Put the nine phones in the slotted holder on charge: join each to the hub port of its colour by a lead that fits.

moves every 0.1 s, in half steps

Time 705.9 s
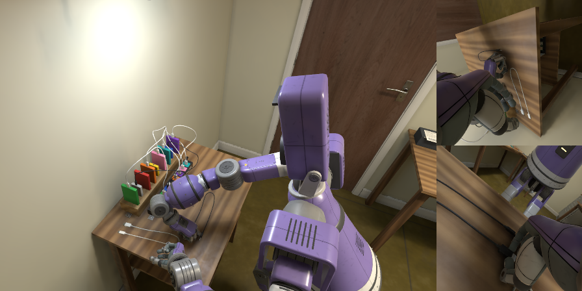C541 R491763401503600500597497475004t517533605i518560607m506544572r490540564e527689425 L468720358417548529448452430020t515471624i524436625m507436625r490460566e529677264

Rt501509496i502490495m500500497r500500497
Rt501510496i502488495m500500497r500500497
Rm500500497
Rm500500497r500500497
hold
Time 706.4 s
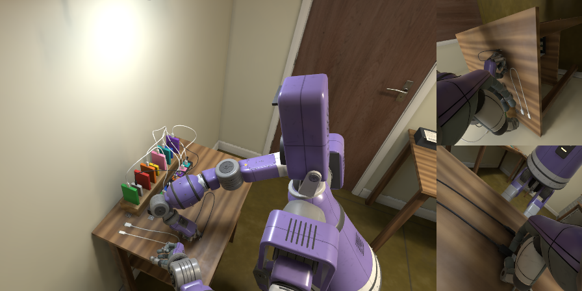C541 R491763401503600500597497475004t517533605i518560607m506544567r490540560e527689425 L468720358417548529448452430020t515471624i524436625m507436625r490460566e529677264

Rm500500497r500501497
R504500499t502512494i503486493m500500497
R504484499t502513494m500500497r500501498
R502466501498504501500i502485492m500501498r500501499
R499454504497512503500t502515492i500485491
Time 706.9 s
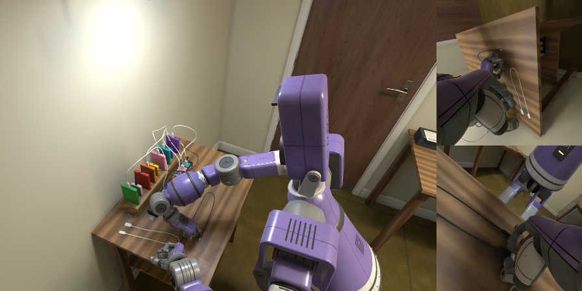C541 R491758401503600499596497473004t517533606i522559608m506544563r490542557e527688429 L468720358417548529448452430020t515471624i524436625m507436625r490460566e529677264

R500448508495524505500m500501499r500501499
R502444514494538508500r500501499
R505438517491550511500e531476616
R505430519489556513500e542474619
R505426517487560514500e550474613
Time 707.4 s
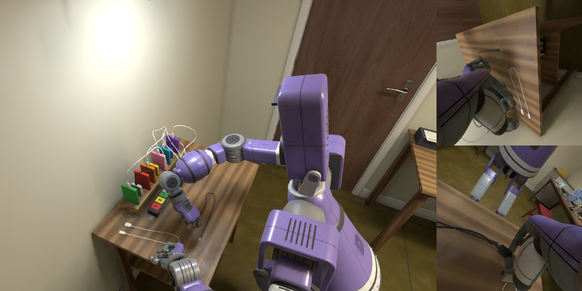C541 R492743404491599494579503439005t518533607i518559608m506545563r490543556e532682454 L468720358417548529448452430020t515471624i524436625m507436625r490460566e529677264

R505426517487560514500
R505428517487560514500
R505426517488560516500
R505424517488560516500
R507422517486560516500e565468567
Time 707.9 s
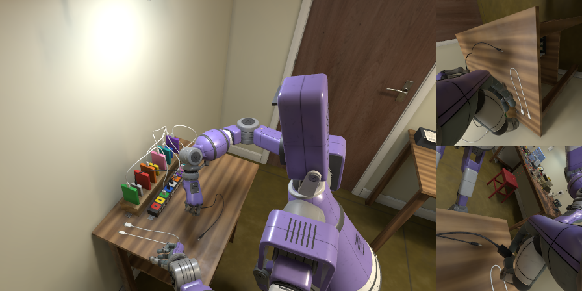C541 R492724408473596493537503407005t518533607i518559608m506545563r490543556e547676477 L468720358417548529448452430020t515471624i524436625m507436625r490460566e529677264

R508410521485556521500e570458565
R510400522486546525500
R511386526486536531500
R513384525489520534500
R514382527491506536500e564464534
